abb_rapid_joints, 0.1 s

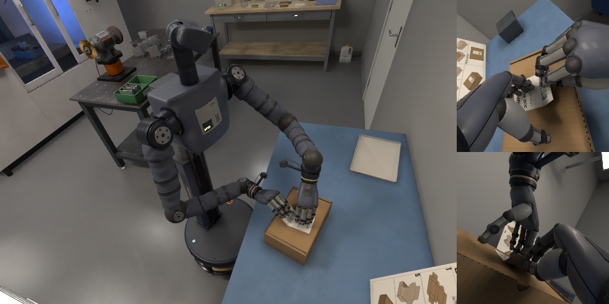R joints 14 18 -68 98 100 74 -84, 507 -43 935, 88 -11 -47, 47 -5 88, 2, tips 15 35 125, 21 51 125, 4 54 125, -13 51 121, -28 51 109. L joints 47 17 -52 84 58 -73 -19, 541 -1 923, -7 5 -100, -39 92 8, 85, tips 15 4 124, 23 -95 126, 5 -97 125, -13 -98 122, -27 -95 107. Torso joints 780. Base. Camera 748 -549 1783, -52 52 -67, 77 62 -12
T_ROB_R: MoveAbsJ [14.3,18.4,-67.9,97.8,99.7,73.9,-83.7], vmax, fine, tool0;
T_ROB_R: g_MoveTo 1.9;
T_ROB_R: Set_thumb [15.3,35.5,125.1];
T_ROB_R: Set_index [21.2,51.2,125.0];
T_ROB_R: Set_middle [4.2,53.6,125.2];
T_ROB_R: Set_ring [-12.6,51.3,121.4];
T_ROB_R: Set_little [-27.5,50.6,109.4];
T_ROB_L: MoveAbsJ [46.6,16.8,-51.9,84.0,58.2,-72.7,-18.8], vmax, fine, tool0;
T_ROB_L: g_MoveTo 85.1;
T_ROB_L: Set_thumb [15.3,4.0,124.0];
T_ROB_L: Set_index [22.5,-94.8,125.8];
T_ROB_L: Set_middle [4.7,-97.3,125.0];
T_ROB_L: Set_ring [-12.8,-97.9,121.9];
T_ROB_L: Set_little [-27.0,-95.1,106.9];
Set_torso [780.5];
Set_base [0.0,0.0,0.0];

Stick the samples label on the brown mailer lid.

T_ROB_R: MoveAbsJ [14.3,18.5,-67.7,98.6,99.9,73.8,-84.4], vmax, fine, tool0;
T_ROB_R: g_MoveTo 10.6;
T_ROB_R: Set_thumb [15.3,29.7,124.0];
T_ROB_R: Set_index [21.2,61.2,125.0];
T_ROB_R: Set_middle [4.2,62.2,125.1];
T_ROB_R: Set_ring [-12.7,60.4,121.4];
T_ROB_R: Set_little [-28.0,60.6,109.4];
T_ROB_L: MoveAbsJ [46.7,16.5,-52.5,82.9,58.3,-73.6,-19.1], vmax, fine, tool0;
T_ROB_L: g_MoveTo 84.1;
T_ROB_L: Set_index [21.5,-95.8,125.3];
T_ROB_L: Set_middle [5.4,-96.2,126.1];
T_ROB_L: Set_ring [-12.8,-98.0,121.8];
T_ROB_L: Set_little [-27.7,-98.0,105.1];
